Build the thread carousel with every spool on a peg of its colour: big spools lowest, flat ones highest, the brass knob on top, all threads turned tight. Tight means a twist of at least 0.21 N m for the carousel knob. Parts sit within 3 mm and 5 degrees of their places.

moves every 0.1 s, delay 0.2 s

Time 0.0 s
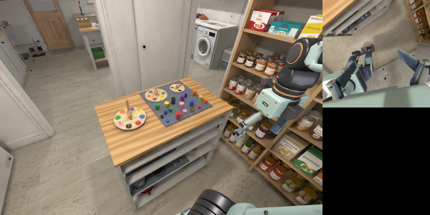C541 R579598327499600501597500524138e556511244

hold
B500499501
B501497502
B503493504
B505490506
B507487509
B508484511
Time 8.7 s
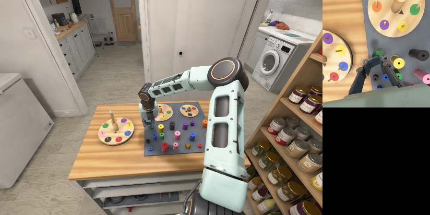C541 R479662397495598517597500524019e546551341

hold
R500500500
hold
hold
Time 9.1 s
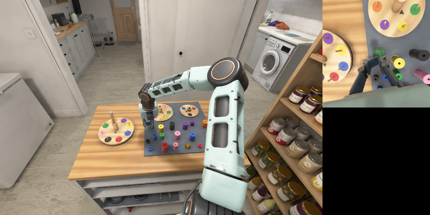C541 R479662397496598517597500524014e545551341

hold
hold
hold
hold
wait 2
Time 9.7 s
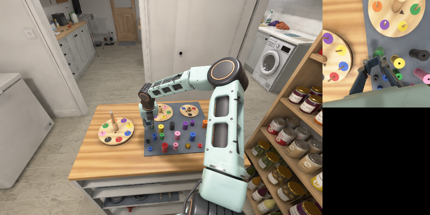C541 R479662397496598517597500524014e546551341

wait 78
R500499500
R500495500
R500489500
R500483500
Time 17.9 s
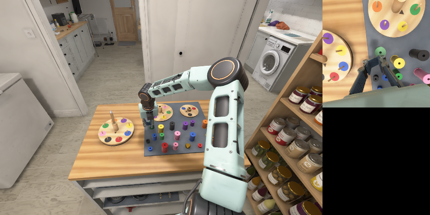C541 R479661397496598517597500524014e546551341

R501479501500500500525
R503480505
R506484510
R507491512
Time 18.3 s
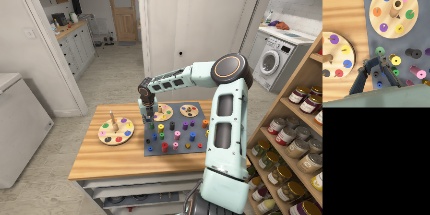C541 R479653398496598517597500524027e547547338

R508497511
R504500506
hold
hold
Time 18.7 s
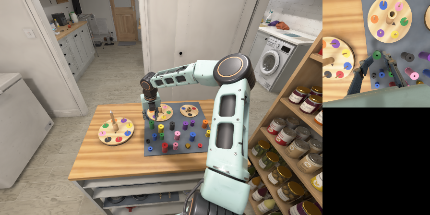C541 R482651402496598517597500524045e548548338

hold
R501500500500500500512
hold
R500500500
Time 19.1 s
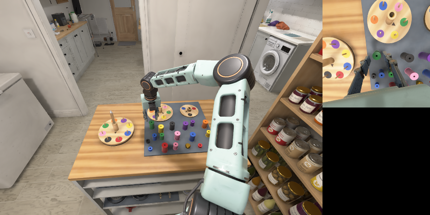C541 R482651402496598517597500524048e548548338

hold
hold
hold
R500505500
R500511500
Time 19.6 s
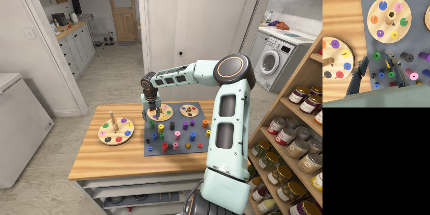C541 R482651402496598517597500524060e548548338

R500519500
R499524500
R500521500
R500514500500500500468
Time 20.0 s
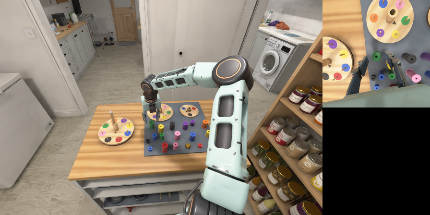C541 R482657402496598517597500524060e547552341

R500507500
R500504500
R500502500
hold
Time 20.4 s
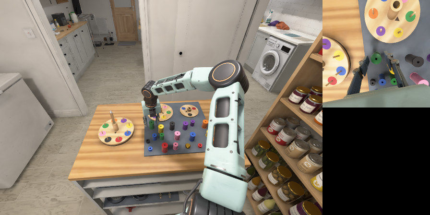C541 R482662402496599517597500524042e547554342

hold
R500493500
R499485500500500500495
R494478501
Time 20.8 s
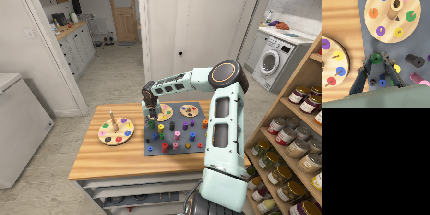C541 R482662402496599517597500524032e547553341

R486474504
R474478507
R462485509
R455491511
